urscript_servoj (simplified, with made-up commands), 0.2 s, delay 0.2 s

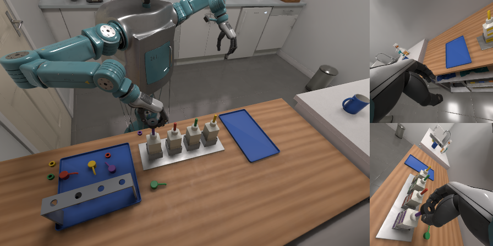R joints 67 92 -50 119 100 -61 -7, 419 -367 225, 0 -1 -100, 83 57 0, 30, tips 15 24 124, 24 69 125, 7 70 125. L joints 143 66 -114 140 80 -77 73, 401 238 278, 0 0 -100, -100 1 0, 46, tips 15 -16 124, 23 -77 125, 6 -77 126. Torso joints 310. Base. Camera 719 -676 710, -32 59 -75, 82 57 10
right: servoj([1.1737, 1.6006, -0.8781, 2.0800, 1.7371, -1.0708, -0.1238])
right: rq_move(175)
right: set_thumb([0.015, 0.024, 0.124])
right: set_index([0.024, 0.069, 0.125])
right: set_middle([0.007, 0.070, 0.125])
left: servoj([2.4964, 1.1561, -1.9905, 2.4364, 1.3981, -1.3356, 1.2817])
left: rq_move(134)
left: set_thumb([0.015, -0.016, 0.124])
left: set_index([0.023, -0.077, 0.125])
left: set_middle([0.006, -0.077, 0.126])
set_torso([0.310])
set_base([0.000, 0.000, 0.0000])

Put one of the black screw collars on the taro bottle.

right: servoj([1.1091, 1.6159, -0.9370, 2.0893, 1.7059, -0.9573, -0.1452])
right: rq_move(213)
right: set_thumb([0.016, 0.037, 0.121])
right: set_index([0.024, 0.063, 0.124])
right: set_middle([0.006, 0.063, 0.123])
left: rq_move(135)
set_base([0.000, 0.000, 0.0001])
